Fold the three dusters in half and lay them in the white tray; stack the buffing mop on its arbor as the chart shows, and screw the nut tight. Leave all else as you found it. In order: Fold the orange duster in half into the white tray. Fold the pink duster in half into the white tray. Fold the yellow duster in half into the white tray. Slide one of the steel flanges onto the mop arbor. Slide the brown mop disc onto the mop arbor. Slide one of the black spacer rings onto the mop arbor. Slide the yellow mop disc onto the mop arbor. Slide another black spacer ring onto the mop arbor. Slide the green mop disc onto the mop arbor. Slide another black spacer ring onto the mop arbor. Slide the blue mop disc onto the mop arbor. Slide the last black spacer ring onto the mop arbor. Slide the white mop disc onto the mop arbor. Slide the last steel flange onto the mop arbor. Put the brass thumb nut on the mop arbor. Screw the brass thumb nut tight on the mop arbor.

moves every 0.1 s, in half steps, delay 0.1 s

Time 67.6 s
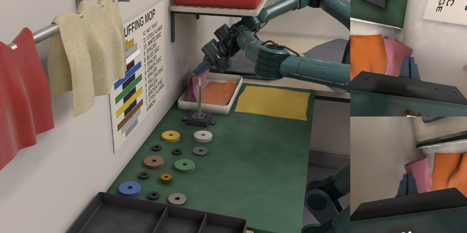C526 R533643677430567522564574479002e638587694 L519644631430568522435426520002e567603544

R523524493496500485500e502492498 L524524491496500485500
R524524491494500485500 L526524492494500485500
R526526492494500485500 L528526492494500485500
R530528492495500483500 L530528490495500483500
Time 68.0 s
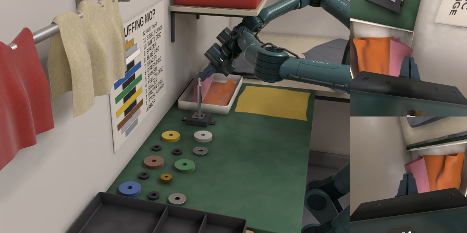C526 R539648675437576520572566477002e639587694 L524649629437575520428434523002e567604543

R530530490495500483500 L528526490495500483500
R528528490495500483500 L526526490495500483500
R526526492495500483500 L526526492495500483500
R523524493496500485500 L526524492494500485500e500504498
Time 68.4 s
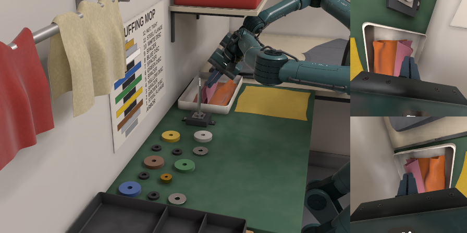C526 R545655673447583516579555475002e639587695 L530655627448583517420445525002e567607543

R523522493496500485500 L523522493494500485500e501502504
R521522493494500485500e496498497 L521520493494500485500
R519518495494500485500e494496497 L519520493494500485500
R517516495496500485500 L517520493496500485500
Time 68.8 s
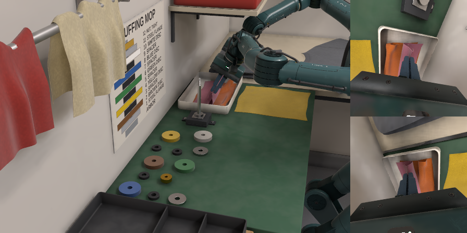C526 R550659672457589513585545473002e639588694 L535659625457589513415455527002e567608543

R517520493496500485500 L517520495496500485500
R515518494496500485500 L517516495496500485500
R515514496496500485500 L517514497494500485500
R515514496494500485500 L515512496494500485500
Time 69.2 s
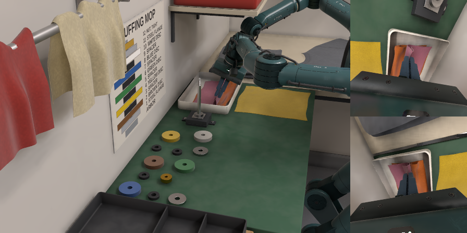C526 R553663671467594511589535472002e637589694 L539663624467594511411466529002e567610543

R515514496494500485500 L515512496494500485500
R515512496496500485500 L513512494496500485500
R513510496496500485500 L513510496496500487500
L507504497497500491500
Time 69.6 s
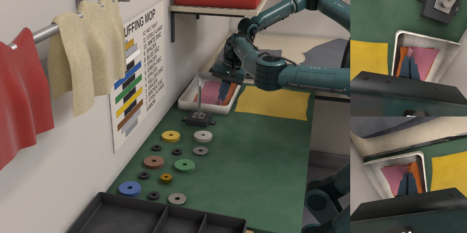C526 R557666670478597507593524471002e635590693 L542666623478597507407477530002e567612545

hold
hold
hold
R500500500500500500520 L498502500500500500520
hold
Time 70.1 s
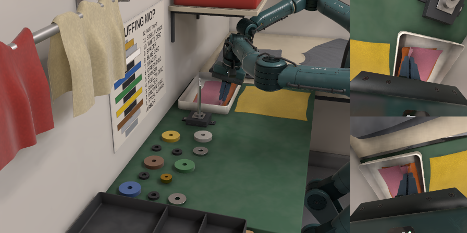C526 R557666670480598506593521471002e634590693 L543666623481598507407479530002e567612546

L500500500
hold
hold
hold
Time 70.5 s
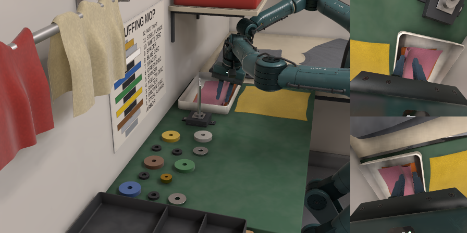C526 R557666670480598506593521471022e634590693 L542666623481598506407480530022e567612545

R500496500 L500496500
R500488500 L500490500
R502480498500500500504 L500480500500500500504
R502474498 L502474498
R504472499500500500510 L505470497500498502510
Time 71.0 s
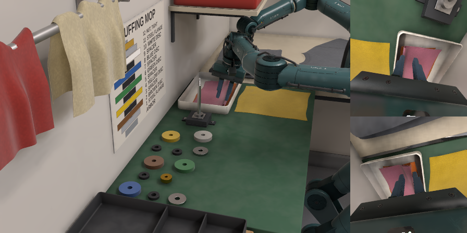C526 R557664670480598506593521471023e635589693 L542664623480598507407479530023e567611546

R508470499501500504500 L509470497501500504500
R513468496501500506507 L513470496501500506507
R517468495501500506500 L517468495501500506500
R515474496501500504500 L515474496501500504500
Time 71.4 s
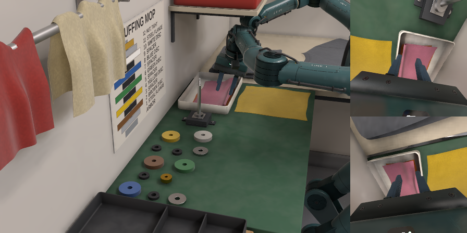C526 R559657669477597507593524471040e638587694 L544657622478597507407477530040e567608544

L507488497502500502500
hold
hold
R500500498
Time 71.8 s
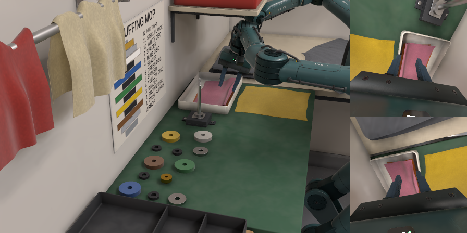C526 R561654669475597507592526471040e641585695 L546654622475597508408474529040e567606542

R511500496500500498505 L512500498498500498505
R530502490499500494500e512492502 L530502492497500493500
R544504489497500491506e519492505 L544504489497500491506
R547506487496502489500 L549506487498500490500
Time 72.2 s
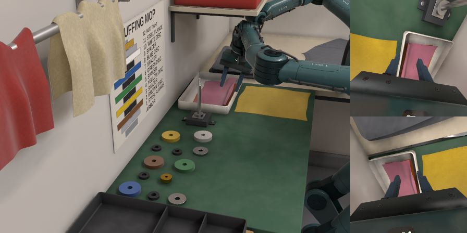C526 R564654668477597507593524471045e642585695 L549654621478597507407477530045e566606542

R549510487496502489504 L549508487496500489505e499498496
R549510485498500490500 L549510487496500489500
R551512486498500490500 L551512486498500490500
R551516484498500490500 L551514486498500490500
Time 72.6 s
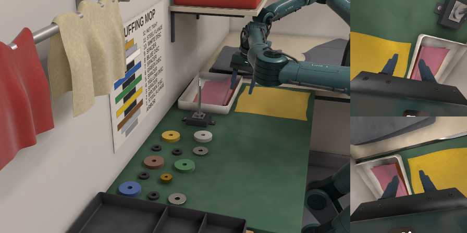C526 R574656665485599505594516470055e647584697 L560656618485599505406484530055e566607541

R551518484495500491500 L551516486495500491500
R551520484495500491500e518518513 L553520486495500491500
R553524484498500490500e518524515 L553526486497500491500
R553528484498500490500 L553528486498500490500
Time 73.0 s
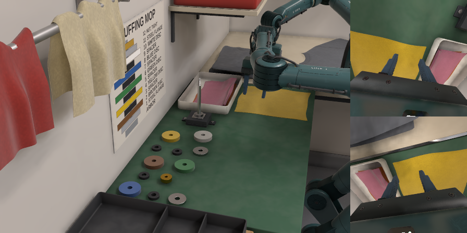C526 R586660661491600502595509470055e651587700 L571659615492600502405491530055e566610539

R553532482497500491500 L555532484498500490500
R557534483497500491500 L555532484497500491500
R545526487497500493500 L543526486497500493500
R521512493499500496500 L521512493
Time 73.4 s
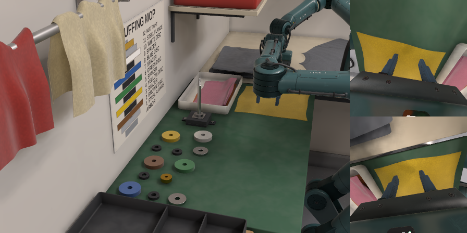C526 R597666657498600501595502470055e655591702 L583666612498600501405498530055e565615539

hold
hold
hold
R500510500 L500508500
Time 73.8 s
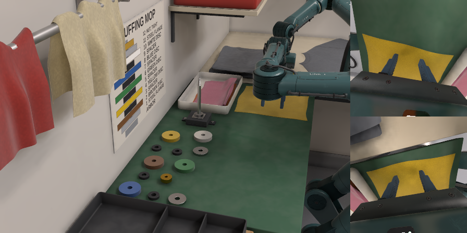C526 R600668656500600500595500470055e655592703 L585668611500600500405500530055e566616539

R502516500 L502516498
R502518500 L504518499
R500516500 L502514498
R500514500e499516504 L502512498
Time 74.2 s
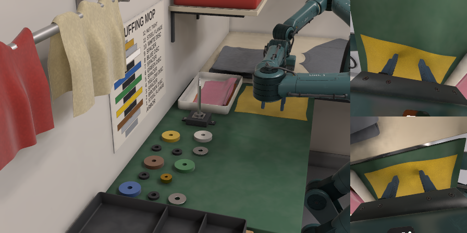C526 R600670656500600500595500470055e655593703 L586670611500600500405500530055e566617539

R500512500e501522506 L500510498
R500508500e498514502 L500508500
R500506500 L500506500
R500506500 L500506500
